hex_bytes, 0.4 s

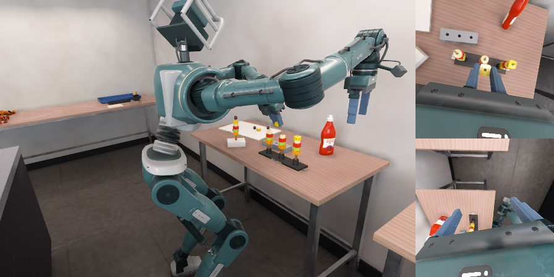R 445 211 723, 0 100 0, -69 0 -72, 110. L 296 321 1050, 43 86 26, 52 0 -85, 24. Base. Camera 518, -2 34 94, 100 6 0

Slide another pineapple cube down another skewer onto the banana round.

8008008008008008000009108038E3800800800CB3800800800
